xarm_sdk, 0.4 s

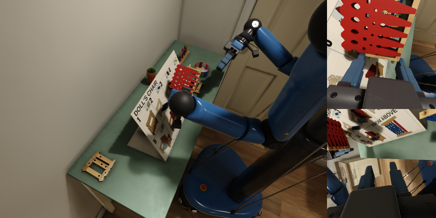R 332 -63 237, 13 78 -61, 16 -63 -76, 32. L 369 192 218, 31 -68 -67, -94 -32 -11, 60. Base. Camera 151 667 784, 34 -52 -79, -79 -61 6
right.set_servo_cartesian([332.3, -63.0, 237.0, -128.8, -12.1, 0.1])
right.set_gripper_position(293)
left.set_servo_cartesian([369.1, 192.3, 217.8, -170.5, -47.3, -78.5])
left.set_gripper_position(542)
base.move(0.0, 0.0, 0.0)

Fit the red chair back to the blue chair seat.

right.set_servo_cartesian([332.3, -63.0, 236.9, -128.9, -12.0, 0.0])
left.set_servo_cartesian([355.7, 113.5, 173.8, -169.1, -41.7, -89.4])
left.set_gripper_position(453)
